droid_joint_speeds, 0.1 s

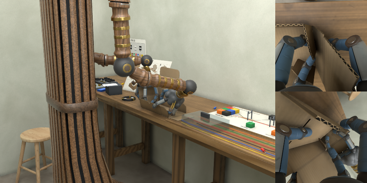R joints 46 -5 -36 79 51 -91 -108, 477 -56 52, -2 82 -57, 0 57 82, 66, tips 0 -44 177, 73 2 179, 0 42 179, -97 8 177. L joints -87 -15 58 96 13 -88 -14, 477 147 31, 0 -1 -100, -73 69 -1, 51, tips 0 35 179, 38 -2 180, 0 -36 179, -35 0 178. Torso joints 627. Base. Camera -651 -1582 594, 51 83 -23, 85 -52 -1

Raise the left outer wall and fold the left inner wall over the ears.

[-0.01, 0.03, -0.01, -0.03, 0.02, 0.02, 0.01, 0.60, 0.000, 0.180, -0.023, 0.077, -0.067, 0.011, 0.000, 0.000, 0.000, 0.000, 0.000, 0.000, 0.06, -0.06, -0.01, 0.02, 0.05, 0.02, -0.04, 0.74, 0.000, 0.000, 0.000, 0.000, 0.000, 0.000, 0.000, 0.007, 0.010, 0.000, 0.000, 0.000, 0.001, 0.000, 0.000, 0.00]
